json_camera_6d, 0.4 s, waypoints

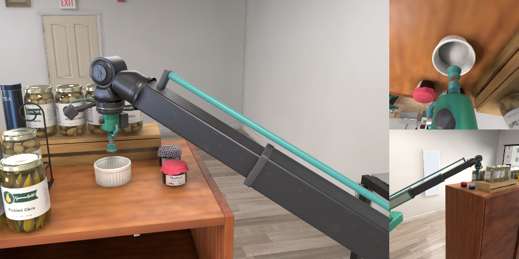R -203 51 860, -3 95 30, -70 -24 67, 40. Camera 1789, 0 -96 -28
{"arm": {"position": [-0.203, 0.051, 0.860], "rotation": [-0.713, 0.185, -0.677, -0.701, -0.235, 0.674], "gripper": 0.040}}

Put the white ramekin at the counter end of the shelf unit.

{"arm": {"position": [-0.203, 0.094, 0.873], "rotation": [-0.713, 0.194, -0.674, -0.701, -0.214, 0.680], "gripper": 0.040}}
